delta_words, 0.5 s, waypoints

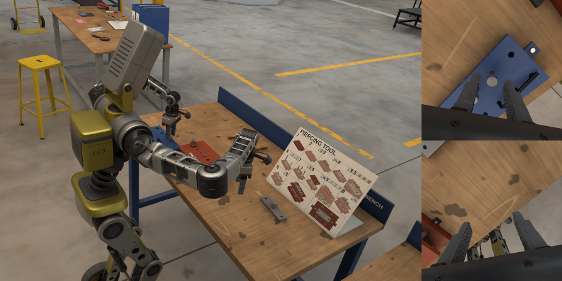R 198 843 1095, 0 100 0, 5 0 -100, 64. L -107 963 1622, 0 100 0, -45 0 -89, 36. Base. Camera 1032, 5 51 86, 99 -10 0

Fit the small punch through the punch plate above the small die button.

R right 0 L down 9 near 1 tipaway 0 close 36 B500500500
